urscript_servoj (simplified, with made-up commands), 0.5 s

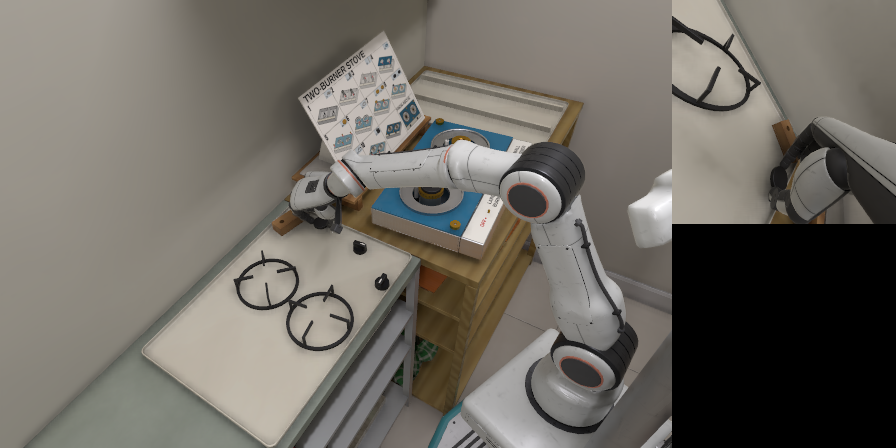R joints -14 22 96 -15 24 -25, 741 155 25, 19 -28 -94, 83 56 0, 19, tips 21 38 176, 22 95 177, 9 62 91, -14 58 82, -31 59 74. Torso joints 353. Base. Camera -77 595 942, 60 -36 -71, -58 -81 -8
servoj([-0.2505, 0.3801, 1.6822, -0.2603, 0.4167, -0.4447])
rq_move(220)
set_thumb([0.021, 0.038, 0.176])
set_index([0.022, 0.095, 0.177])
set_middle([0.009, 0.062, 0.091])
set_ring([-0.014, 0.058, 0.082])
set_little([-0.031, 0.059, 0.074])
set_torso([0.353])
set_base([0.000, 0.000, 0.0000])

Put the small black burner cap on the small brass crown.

servoj([-0.2500, 0.3677, 1.6703, -0.2578, 0.4466, -0.4644])
rq_move(247)
set_thumb([0.022, 0.044, 0.175])
set_index([0.023, 0.088, 0.176])
set_middle([0.009, 0.063, 0.090])
set_ring([-0.015, 0.060, 0.080])
set_little([-0.030, 0.059, 0.073])
